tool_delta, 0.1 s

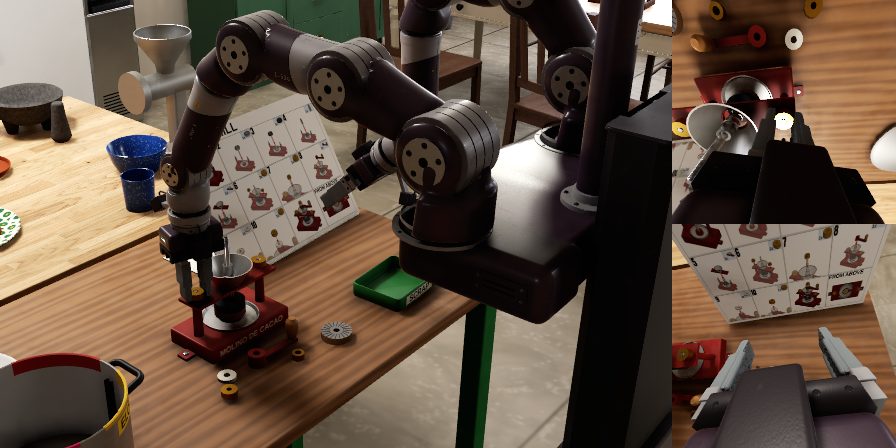R 20 746 1606, -57 70 42, 60 1 80, 94. L -234 803 1331, 0 100 0, -84 0 -54, 25. Base. Camera 1786, 0 45 89, 100 0 0

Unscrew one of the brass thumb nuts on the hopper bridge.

R500500500 L500500499500500558515 B500500500
